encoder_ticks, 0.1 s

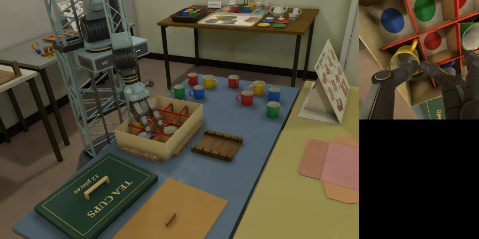R joints 13 31 -6 130 26 11 -38, 568 -154 84, 16 -2 -99, 98 -8 16, 0, tips 0 -11 175, 30 99 175, 0 8 177, -30 95 176. Torso joints 494. Base. Camera 1525 -778 767, -64 56 -52, 69 72 -8
2195,2404,1984,3525,2347,2172,1613,0,0,-11,175,30,99,175,0,8,177,-30,95,176,494,0,0,2048

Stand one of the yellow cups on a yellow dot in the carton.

2214,2413,2002,3525,2351,2162,1604,0,0,-9,173,30,99,175,0,3,176,-30,95,176,494,0,0,2048
